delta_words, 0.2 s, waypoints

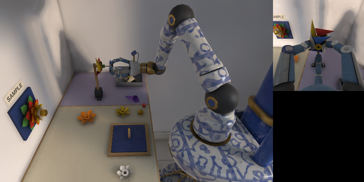R -127 474 845, -100 -1 -4, -4 49 87, 44, tips 0 -32 146, 27 16 147, -23 14 146. Base. Camera 660, 0 59 80, 100 0 0

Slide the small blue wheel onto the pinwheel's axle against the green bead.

R left 11 close 15t500503499i496498499m500500500 B500500500
